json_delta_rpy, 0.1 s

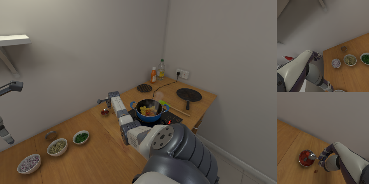R 645 -621 863, 10 -4 -99, 82 -56 10, 2, tips 15 39 125, 24 55 125, 6 55 126, -11 43 57, -22 41 52. L 619 -83 1167, 0 0 -100, -100 0 0, 96, tips 15 12 123, 21 -106 124, 4 -106 125, -13 -107 122, -28 -104 102. Base. Head -63 33. Camera 91 -79 1498, 38 -75 -55, -89 -46 0

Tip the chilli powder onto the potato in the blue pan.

{"right": {"grip": 0.00}}
